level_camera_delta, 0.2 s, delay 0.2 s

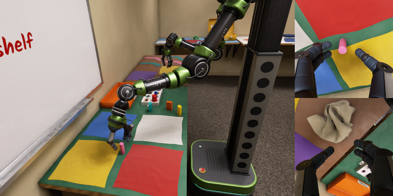R 141 462 1504, 1 100 0, 55 -1 -84, 43, tips 0 -30 145, 12 30 147, -12 30 147. L -153 546 632, 0 100 0, -60 0 -80, 52, tips 0 34 145, 12 -35 146, -12 -35 146. Base. Camera 614, -3 46 89, 100 6 0

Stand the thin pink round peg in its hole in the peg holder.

R500500500t500500500i500500500m500500500 L500513501500500500486t500490499i500509499m500509499 B500500500
